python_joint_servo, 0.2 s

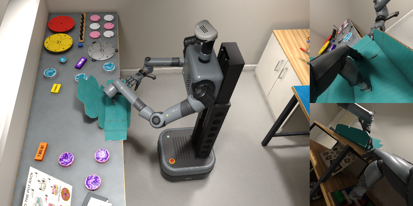R joints -21 23 8 102 112 -51 -93, 453 -248 763, 54 49 -69, 50 47 73, 96, tips 17 -19 119, 30 113 120, 6 113 121, -19 113 118. L joints 51 15 -44 76 69 -70 -40, 581 -93 867, 1 -2 -100, -1 100 -2, 90, tips 15 8 123, 28 -98 126, 6 -100 123, -17 -100 121. Torso joints 656. Base. Camera 523 1170 2408, -11 -61 -79, -99 11 5
right.servo_j([-0.367, 0.400, 0.141, 1.775, 1.955, -0.892, -1.618])
right.gripper.move(0.096)
right.move_thumb(0.017, -0.019, 0.119)
right.move_index(0.030, 0.113, 0.120)
right.move_middle(0.006, 0.113, 0.121)
right.move_ring(-0.019, 0.113, 0.118)
left.servo_j([0.893, 0.256, -0.774, 1.318, 1.212, -1.218, -0.692])
left.gripper.move(0.090)
left.move_thumb(0.015, 0.008, 0.123)
left.move_index(0.028, -0.098, 0.126)
left.move_middle(0.006, -0.100, 0.123)
left.move_ring(-0.017, -0.100, 0.121)
torso.move(0.656)
base.move(0.000, 0.000, 0.000)

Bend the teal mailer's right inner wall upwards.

right.servo_j([-0.354, 0.449, 0.137, 1.811, 1.940, -0.873, -1.543])
right.move_thumb(0.017, -0.019, 0.118)
right.move_index(0.030, 0.112, 0.121)
left.servo_j([0.889, 0.245, -0.787, 1.280, 1.213, -1.212, -0.711])
left.gripper.move(0.088)
left.move_thumb(0.016, 0.005, 0.123)
left.move_middle(0.006, -0.099, 0.125)
torso.move(0.655)
